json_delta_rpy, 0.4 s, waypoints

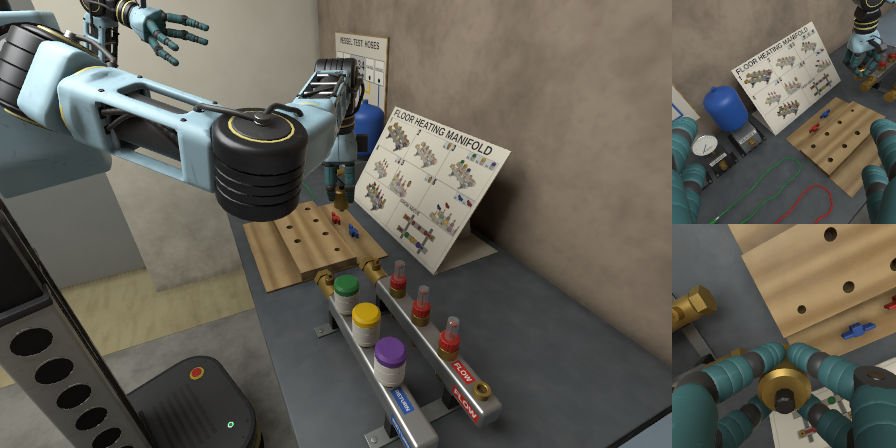R 450 -315 187, 1 0 -100, 71 70 1, 0, tips 20 -6 128, 19 10 130, -19 12 130, -19 -12 130. L 399 155 449, 54 -72 -43, -84 -49 -24, 112, tips 19 66 131, 19 -66 131, -19 -66 131, -19 66 131. Base. Camera 24 -773 514, 56 63 -54, 73 -68 -4

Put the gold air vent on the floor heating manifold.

{"right": {"position": {"x": -32.5, "y": -108.0, "z": 10.2}, "rotation": {"roll": -0.2, "pitch": 0.4, "yaw": 21.9}, "thumb": {"thumb_x": -1.8, "thumb_y": 14.6, "thumb_z": -7.8}, "index": {"index_x": 0.0, "index_y": -27.0, "index_z": -16.6}, "middle": {"middle_x": 0.0, "middle_y": -27.5, "middle_z": -15.8}, "ring": {"ring_x": 0.0, "ring_y": 28.8, "ring_z": -16.8}}, "left": {"position": {"x": -0.4, "y": -0.7, "z": 0.2}, "rotation": {"roll": 0.1, "pitch": -0.1, "yaw": 0.0}}}
